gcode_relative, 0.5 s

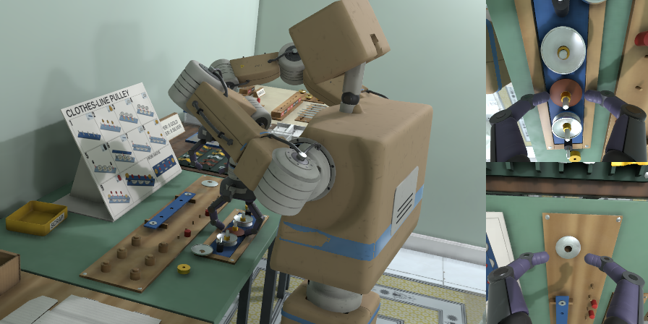R 504 -248 45, 0 0 -100, -98 -19 0, 52, tips 0 -35 133, 0 34 133. L 280 -8 7, 1 0 -100, 98 19 1, 51, tips 0 34 132, 0 -34 133. Base. Camera -325 1147 635, 44 -84 -32, -87 -49 9

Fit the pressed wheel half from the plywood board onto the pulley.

T1 G91 G1 X-3.5 Y2.5 Z-34.5 A0.0 B0.0 C0.0 S52.2
T2 G91 G1 X-1.4 Y0.0 Z-0.2 A-0.1 B0.1 C0.5 S43.4
T2 M100 (thumb) 0.0 -0.3 -1.2
T2 M100 (index) 0.0 4.8 -3.2
